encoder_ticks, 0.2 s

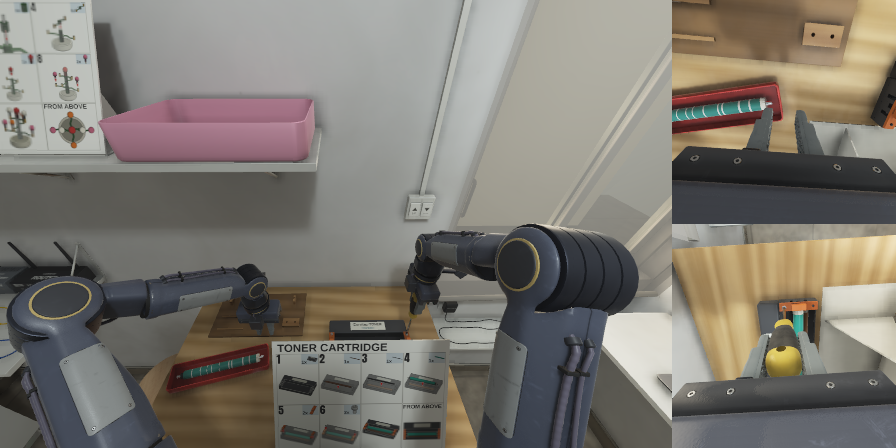R joints -16 35 -23 94 -9 53 90, 495 -238 210, 0 0 -100, -100 -4 0, 32. L joints 35 50 47 104 -66 62 -133, 464 213 128, 0 0 -100, 1 -100 0, 26. Torso joints 592. Base. Camera 61 0 822, 81 0 -59, 0 -100 0
1864,2442,1781,3115,1950,2651,3067,32,2441,2616,2584,3227,1293,2756,537,26,592,0,0,2048

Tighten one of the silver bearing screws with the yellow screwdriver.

1810,2459,1700,3118,2013,2644,3338,0,2441,2616,2585,3227,1294,2756,537,26,592,0,0,2048
